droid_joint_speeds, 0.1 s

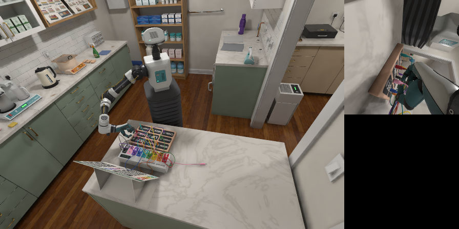R joints 4 63 93 130 -85 -156, 404 -325 948, 62 63 -47, -71 70 0, 6, tips 17 32 106, 18 62 108, 6 43 74, -10 40 66, -22 39 59. Torso joints 366. Base. Camera 1298 -150 1898, -73 12 -68, 24 97 -9

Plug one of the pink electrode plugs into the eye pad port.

[-0.10, 0.06, 0.10, 0.06, 0.10, -0.02, 0.94, 0.000, 0.000, 0.000, 0.000, 0.000, 0.000, 0.000, 0.000, 0.000, 0.000, 0.000, 0.000, 0.000, 0.000, 0.000, 0.000, 0.000, 0.000, 0.00]
